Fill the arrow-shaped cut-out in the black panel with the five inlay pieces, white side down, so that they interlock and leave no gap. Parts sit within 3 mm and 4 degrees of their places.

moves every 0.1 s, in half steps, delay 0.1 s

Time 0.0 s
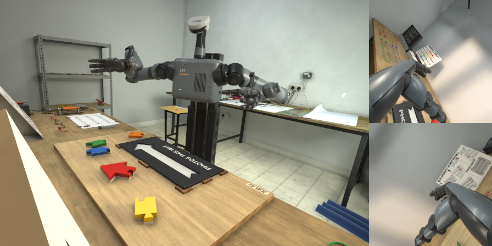C515 R407499495503502400401514498096t517487622i529606624m506607625r482607621e408517625 L547520436407502463463499593096t517513622i529394624m506393625r482393621e639528543

hold
B505500500
B518500500
B533500500
B543500500
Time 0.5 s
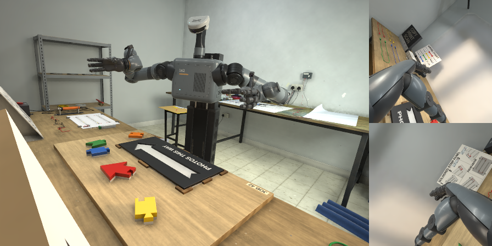C515 R405498490503502400401513498096t517487622i529606624m506607625r482607621e405517618 L545519431407501463463499593096t517513622i529394624m506393625r482393621e636528536

B544500500
B537500500
B521500500
hold
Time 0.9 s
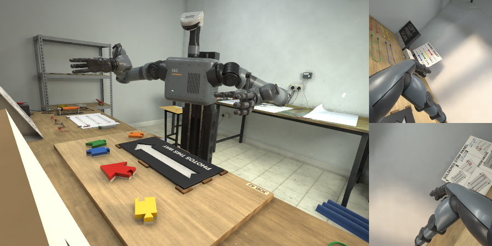C515 R396500473503503400401514498096t517487622i529606624m506607625r482607621e398517604 L537521414407502463463498593096t517513622i529394623m506393625r482393621e629528522

hold
hold
hold
hold
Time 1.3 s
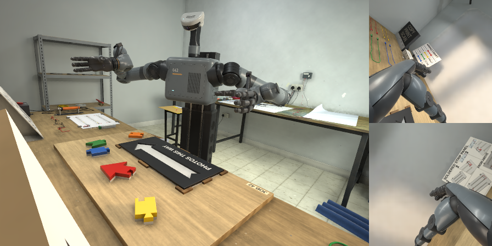C515 R398499475503502400401514498096t517487622i529606624m506607625r482607621e398517604 L538519416407502463463499593096t517513622i529394623m506393625r482393621e629528522

hold
hold
hold
hold
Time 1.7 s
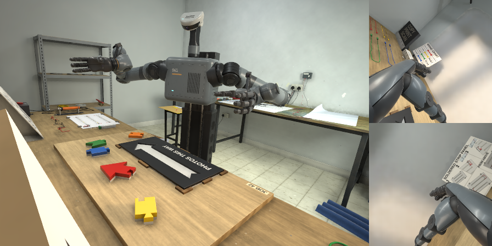C515 R397499475503502400401514498096t517487622i529606624m506607625r482607621e398517604 L538519416407502463463499593096t517513622i529394623m506393625r482393621e629528522

hold
Lm500501500
Lm500515500r501508501
Lm500547486r503537497
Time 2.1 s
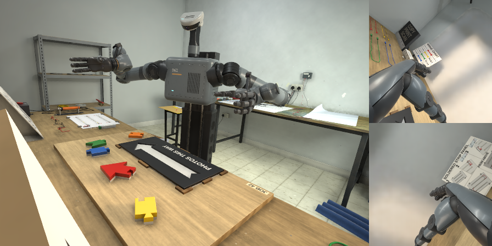C515 R397499475503502400401514498096t517487622i529606624m506607625r482607621e398517604 L537520416407502463463499593096t517513622i529394623m506397625r482395621e629528522

Li500501500m500555466r505562472
Lm500543454r504556453
Lm500519464r502529451
hold
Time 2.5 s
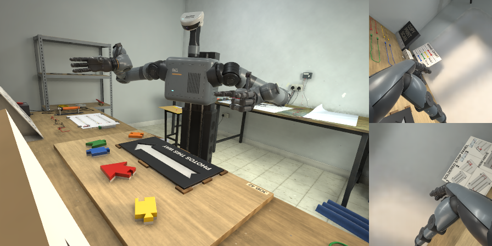C515 R397499475503502400401514498096t517487622i529606624m506607625r482607621e398517604 L537520416407502463463499593072t517513622i529395624m506454581r487460579e629528522

Lm500502494r500500490
Lr500500497
Lr500500498
L497496499503502505500
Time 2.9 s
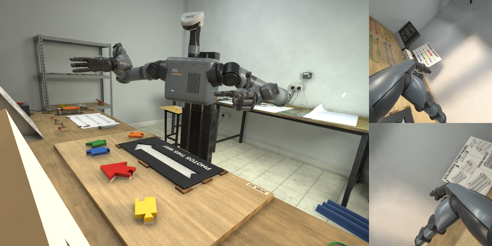C515 R397499475503502400401514498096t517487622i529606624m506607625r482607621e398517604 L537520416407502463463499593071t517513622i529395624m506456575r487460568e629528522

L496492500507502515500
L493486500511504526500
L490480499515506537500
L489474497521508546500
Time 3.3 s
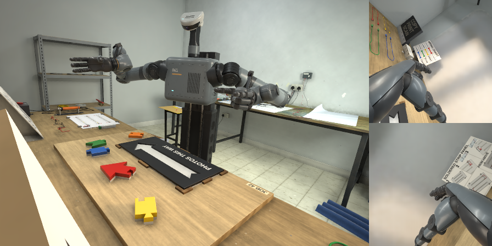C515 R397499475503502400401514498096t517487622i529606624m506607625r482607621e398517604 L536516416407487465467484593071t517513622i529395624m506456575r487460567e628530521

L492468495526510554500
L493462492530512566500
L496458489535514574500
L501458483540516581500
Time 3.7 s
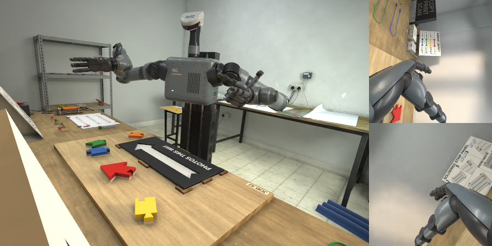C515 R397499475503502400401514498096t517487622i529606624m506607625r482607621e398517604 L535507414420451466492452588071t517513622i529395624m506456575r487460567e626535517

L507458477542518589500
L514462468546520596500
L516468460552522602500e477532465
L518478452557524606500e465548465
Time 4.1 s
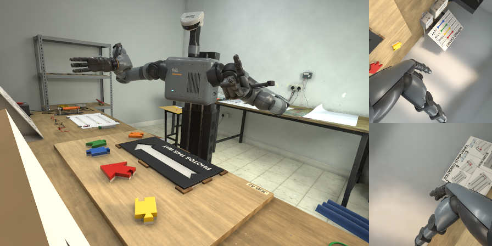C515 R397499475503502400401514498096t517487622i529606624m506607625r482607621e398517604 L538497407463421451546438563071t517513622i529395624m506456575r487460567e622540509

L518492445559526609500e467538461
L515506440563526612500e470528458
L507522435566528614500e469524456
L496538432569528615500e465520453
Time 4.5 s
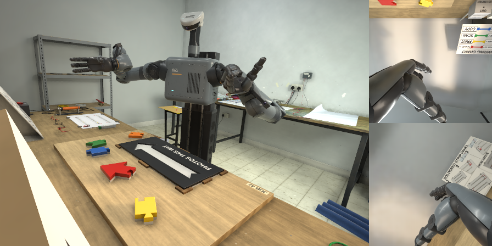C515 R397499475503503400401514498096t517487622i529606624m506607625r482607621e398517604 L543499392512444418595481526071t517513622i529395624m506456575r487460567e615547500

L481550434572528611500e464518452
L465562437573526610500e464516452
L448572445577524608500e461512451
L431576455578524602500e461508451
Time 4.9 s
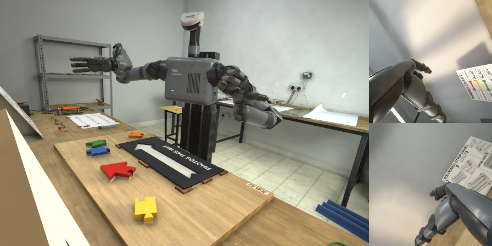C515 R397499475503503400401514498096t517487622i529606624m506607625r482607621e398517604 L536514378513511402583552517071t517513622i529395624m506456575r487460567e606551489

L418578465578522595500e459504452
L408576476581518589500e459500452
L401574490582514581500e460496454
L396570502579512574500e463496457
